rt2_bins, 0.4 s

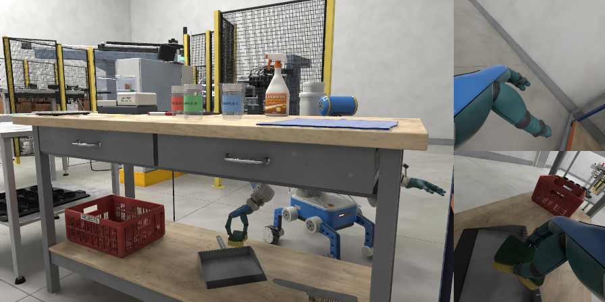R 257 -813 377, 22 -25 -94, -74 -67 0, 36, tips 16 14 125, 22 65 126, 4 65 126. L 569 182 497, 96 -7 -28, -3 -99 15, 92, tips 15 6 124, 21 -101 126, 4 -100 125. Base. Camera 1354 -1520 944, -85 51 -15, 52 86 0

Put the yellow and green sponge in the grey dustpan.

0 139 103 81 128 128 128 199 128 128 128 128 128 128 128 128 128 128 128 128 128 128 128 10 128 128 128 128 128 128 128 128 128 128 128 128
